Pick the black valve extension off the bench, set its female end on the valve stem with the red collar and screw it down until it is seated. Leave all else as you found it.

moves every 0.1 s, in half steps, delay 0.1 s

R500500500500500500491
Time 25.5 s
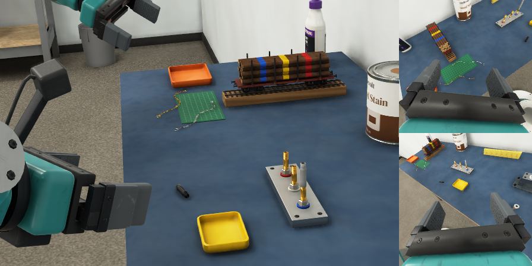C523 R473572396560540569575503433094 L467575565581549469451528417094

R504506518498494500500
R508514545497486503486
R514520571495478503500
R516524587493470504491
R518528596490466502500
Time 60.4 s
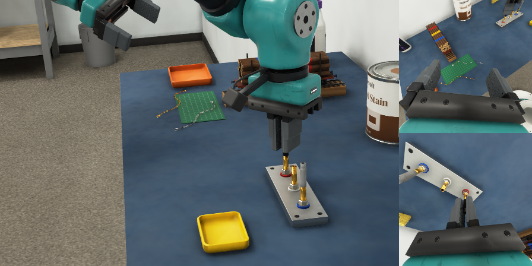C523 R525604482500600500435500576008 L467575565581549469451528417094

R500500498500604500500
R500500500500604500500
R498500500500604500500
R498500500500604500500
R500500500500604500500
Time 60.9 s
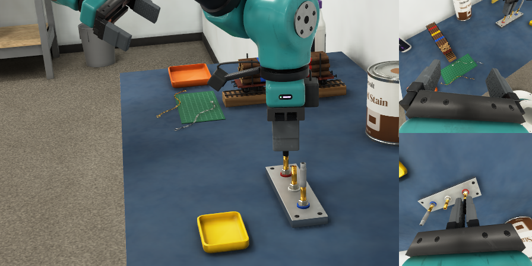C523 R525604482500600500528500596008 L467575565581549469451528417094

R500500500500604500500
R500500500502604500500
R500500500502604500500
R500500500500604500500
R500500500500604500500
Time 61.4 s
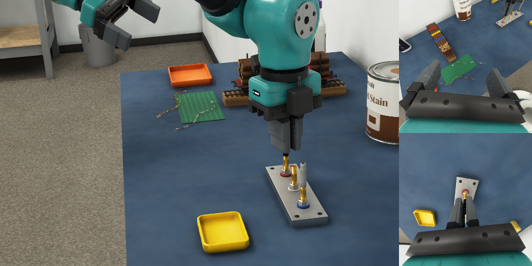C523 R525604481500600500596500528008 L467575565581549469451528417094

R500500500500604500500
R500500500500602500500
R500500500500574500500
R500500500500534498500
hold
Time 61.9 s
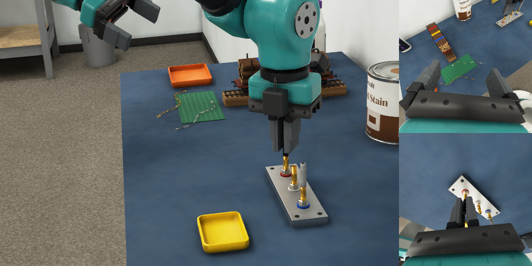C523 R525604481500600500585500448008 L467575565581549469451528417094

R500500500500500500500
R500500500500500500510
R500500500500500500508
hold
hold
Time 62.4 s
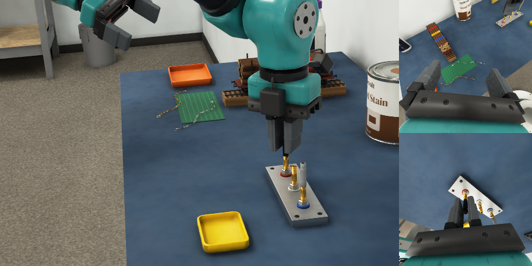C523 R525604481500600500585500447016 L467575565581549469451528417094

hold
R500500500500472500500
R500500500500430500500
R500498500500404500500
R500498500500398500500
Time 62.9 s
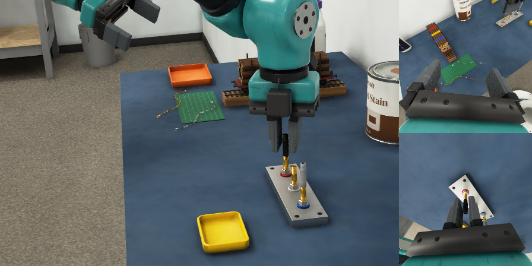C523 R525604481500600500599500489016 L467575565581549469451528417094

R500500500500396500500
R500500500500396500500
R500500500500398500500
R500500500498396500500
R500500500498396500500
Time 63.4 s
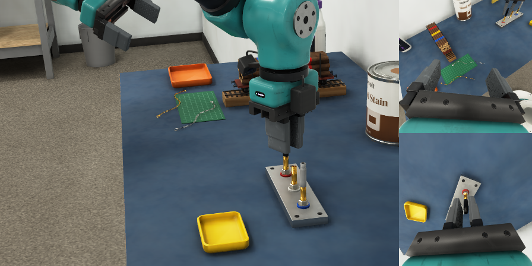C523 R525604481500600500563500578016 L467575565581549469451528417094

R500500502500396500500
R500500500500396500500
R500500500500396500500
R500500500500398500500
R500500500500396500500
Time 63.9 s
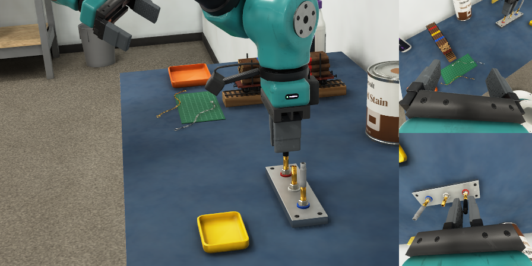C523 R525604482500600500470500595016 L467575565581549469451528417094

R500500500500396500500
R500500500500398500500
R500500500498396500500
R500500500498396500500
R500500500500396500500
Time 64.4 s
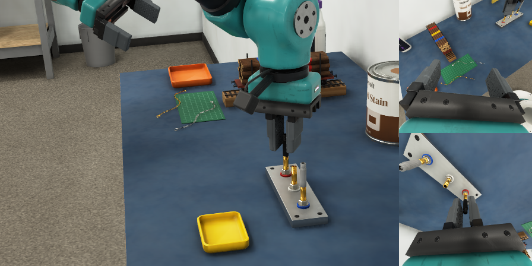C523 R525603482500600500404500526016 L467575565581549469451528417094

R500500500500396500500
R500500500500396500500
R500500500500396500500
R500500500500398500500
R500500500500396500500
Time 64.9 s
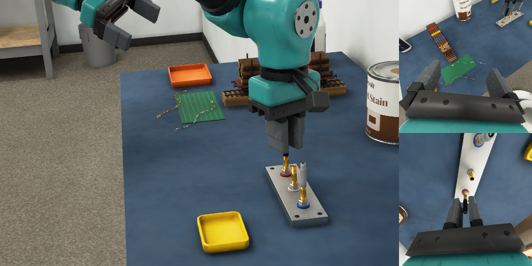C523 R525603482500600500426500433016 L467575565581549469451528417094

R500500500500396500500
R500500500500396500500
R500500500500396500500
R500500500500398500500
R500500500500398500500
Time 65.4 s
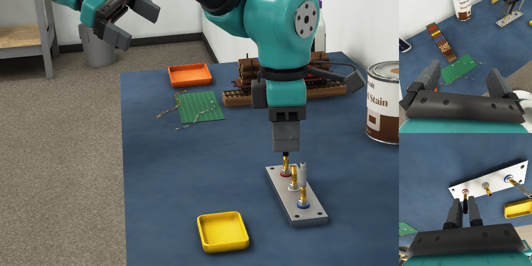C523 R525603482500600500516500401016 L467575565581549469451528417094

R500500500500410500500
R500500500500450500500
R500500500500484500500
hold
R500500500500500500484
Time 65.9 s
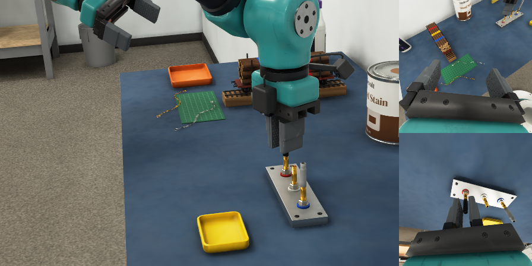C523 R525603482500600500555500417016 L467575565581549469451528417094

hold
hold
hold
hold
hold
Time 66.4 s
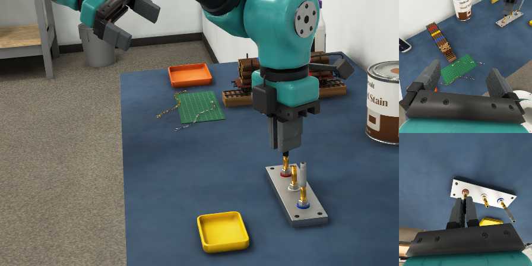C523 R525603482500600500555500417008 L467575565581549469451528417094

R500500500500546500500
R500502500500590500500
R500500500500602500500
R500500500500602500500
R500500500500602500500
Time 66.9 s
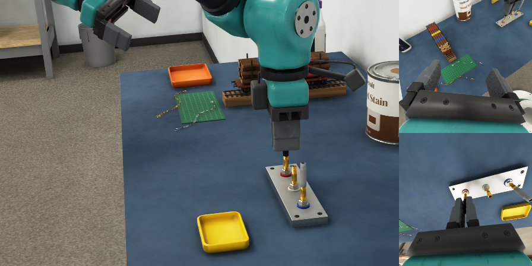C523 R525603482500600500486500401008 L467575565581549469451528417094

R500500500500604500500
R500500500500604500500
R500500500500604500500
R500500500500604500500
R500500500500602500500
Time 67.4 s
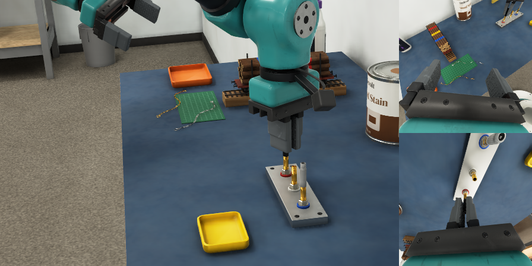C523 R525604482500600500409500458008 L467575565581549469451528417094

R500500500500604500500
R500500500500604500500
R500500500500604500500
R500500500500602500500
R500500500500602500500
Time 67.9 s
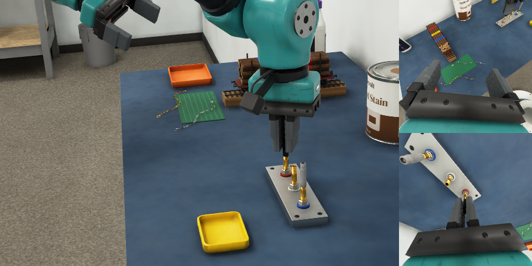C523 R525604482500600500416500554008 L467575565581549469451528417094

R500500500502604500500
R500500498502604500500
R500500500500604500500
R500500500500604500500
R500500500500602500500
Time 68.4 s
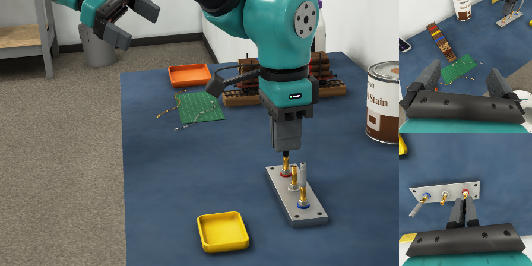C523 R525604482500600500499500600008 L467575565581549469451528417094

R500500500502604500500
R500500500502604500500
R500500500500604500500
R500500500500602500500
R500500500502604500500
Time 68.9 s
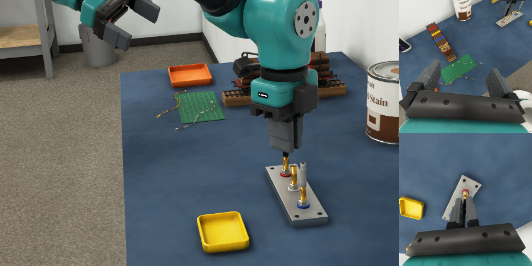C523 R525604482500600500583500555008 L467575565581549469451528417094

R500500500502604500500
R500500500500604500500
R500500500500604500500
R500500500500602500500
R500500500500576500500
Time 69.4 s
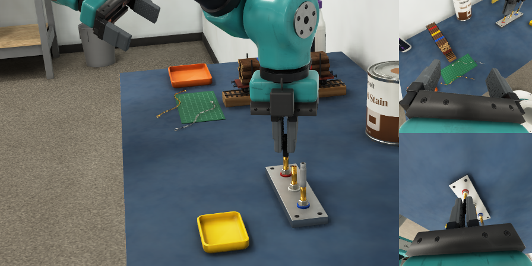C523 R525604481500600500592500460008 L467575565581549469451528417094

R500500500500532500500
R500500500500508500500
hold
R500500500500500500510
R500500500500500500508
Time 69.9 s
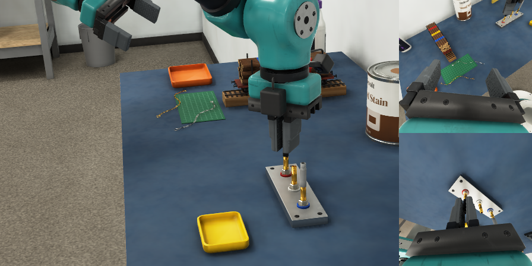C523 R525604482500600500585500447009 L467575565581549469451528417094

hold
hold
hold
R500500500500472500500
R500500500500428500500
R500500500500404500500
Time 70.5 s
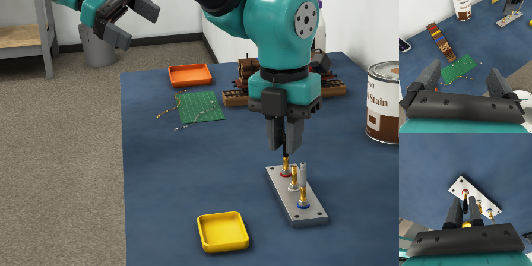C523 R525604481500600500592500462016 L467575565581549469451528417094

R500500500500398500500
R500500500500396500500
R500500500500396500500
R500500500500398500500
R500500500500396500500
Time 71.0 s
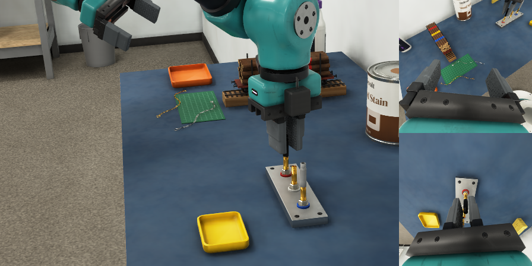C523 R525604481500600500583500556016 L467575565581549469451528417094

R500500500500396500500
R500500500500398500500
R500500500500398500500
R500500500500396500500
R500500500500396500500
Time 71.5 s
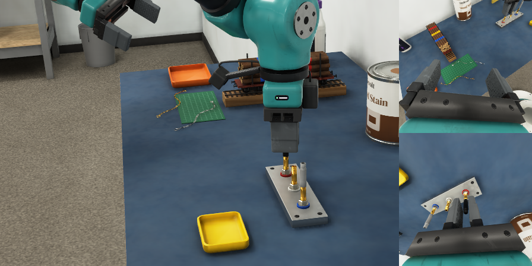C523 R525604481500600500498500600016 L467575565581549469451528417094

R500500500500398500500
R500500500500396498500
R500500500500396498500
R500500502498396500500
R500500500498396500500
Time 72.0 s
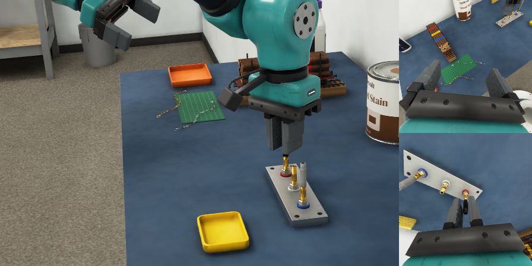C523 R525604481500600500415500553016 L467575565581549469451528417094

R500500500500396500500
R500500500500398500500
R500500500500398500500
R500500500500398500500
R500500500500396500500
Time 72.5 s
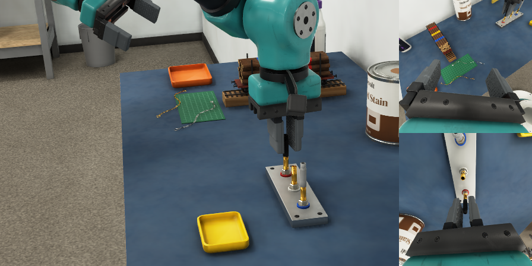C523 R525604482500600500409500458016 L467575565581549469451528417094

R500500500500396500500
R500500500500396500500
R500500500500396498500
R500500500500396498500
R500500500500396500500
